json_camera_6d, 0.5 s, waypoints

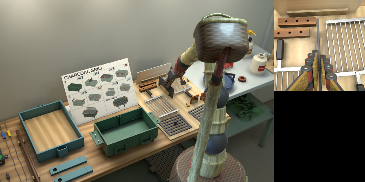R 201 -41 2153, -26 46 85, 86 -28 42, 5. Base. Camera 2216, 5 -78 -62
{"arm": {"position": [0.201, -0.041, 2.153], "rotation": [-0.432, -0.842, 0.324, 0.864, -0.284, 0.415], "gripper": 0.005}, "base": [0.000, 0.000, 0.000]}

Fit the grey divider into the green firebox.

{"arm": {"position": [0.185, -0.095, 2.075], "rotation": [-0.432, -0.842, 0.323, 0.864, -0.284, 0.415], "gripper": 0.000}, "base": [0.000, 0.000, 0.000]}
